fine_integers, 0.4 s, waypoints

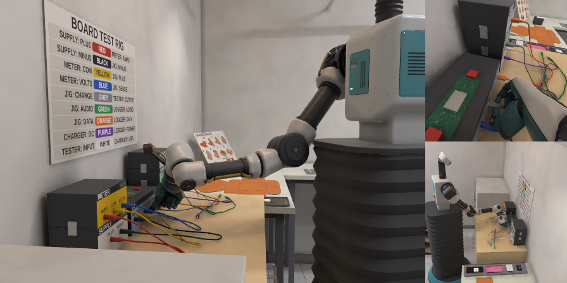R 593 -240 899, 50 -6 -86, -35 -93 -13, 0, tips 17 36 106, 18 58 109, 7 45 63, -10 43 56, -22 42 51. Base. Camera 604 843 1198, -18 -98 -8, -98 18 -1
59346,-24010,89947,-29404,5865,-8071,22,1670,3587,10584,1818,5757,10919,662,4462,6307,-1009,4282,5585,-2178,4207,5108,0,0,0

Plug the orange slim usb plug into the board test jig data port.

59543,-24045,90347,-29625,5904,-7106,42,1973,5293,9682,2317,3663,9240,663,4419,6311,-1028,4306,5561,-2103,4131,5185,5,0,-2
